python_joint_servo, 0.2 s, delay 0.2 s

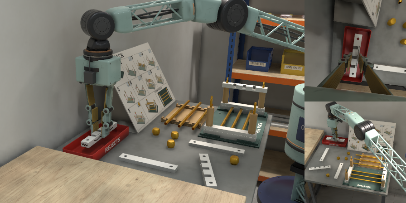R joints 20 70 29 0 82 -41, 1057 -380 863, 0 0 -100, -36 93 0, 27. Torso joints 14. Base. Camera 1700 452 1316, -69 -65 -32, -69 72 3
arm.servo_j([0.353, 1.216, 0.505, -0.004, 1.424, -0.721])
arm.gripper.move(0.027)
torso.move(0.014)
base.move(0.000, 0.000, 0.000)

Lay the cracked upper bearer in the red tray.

arm.servo_j([0.353, 1.221, 0.553, -0.003, 1.369, -0.720])
arm.gripper.move(0.015)
